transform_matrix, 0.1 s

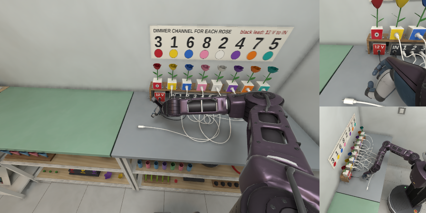R 551 -180 76, 31 56 -77, 75 -64 -16, 9, tips 14 24 90, 14 55 92, 6 36 62, -8 34 55, -18 33 50. Base. Camera 127 -36 543, 67 -29 -68, -39 -92 0
matrix: 0.585 0.750 0.308 0.551 0.530 -0.641 0.555 -0.180 0.614 -0.162 -0.772 0.076; gripper: 0.009; thumb: 0.014 0.024 0.090; index: 0.014 0.055 0.092; middle: 0.006 0.036 0.062; ring: -0.008 0.034 0.055; little: -0.018 0.033 0.050
base: 0.000 0.000 0.000

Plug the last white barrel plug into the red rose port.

matrix: 0.473 0.839 0.270 0.538 0.661 -0.540 0.520 -0.150 0.583 -0.067 -0.810 0.048; index: 0.015 0.055 0.091; middle: 0.006 0.037 0.062; little: -0.018 0.033 0.049
